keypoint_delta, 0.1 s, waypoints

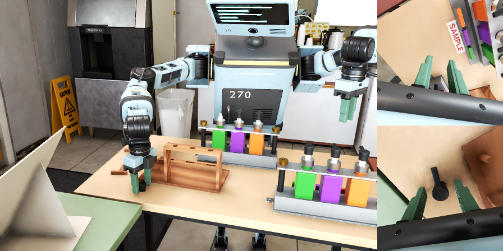R -153 559 959, 0 100 0, 54 0 84, 50. L 489 325 973, 0 100 0, -80 0 -61, 27. Base. Camera 576, 0 34 94, 100 0 0

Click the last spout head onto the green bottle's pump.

R499500500522499534479500467 L500500500499500501499500501 B500500500
